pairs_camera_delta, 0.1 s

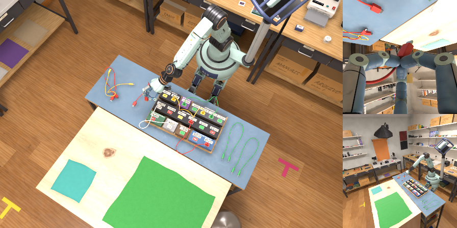R -153 -111 1596, -66 51 55, -12 65 -75, 2, tips 0 -8 133, 9 5 129, -6 7 133. Base. Camera 1626, 2 -38 -92

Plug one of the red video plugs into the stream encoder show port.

position x=+11 y=+27 z=-8 rotation rx=+8.6 ry=-2.1 rz=+0.5 grip=-2 thumb thumb_x=+0 thumb_y=+7 thumb_z=-5 index index_x=-2 index_y=-1 index_z=-1 middle middle_x=+8 middle_y=-7 middle_z=-6 | base forward=+0 left=+0 turn_left=+0.0
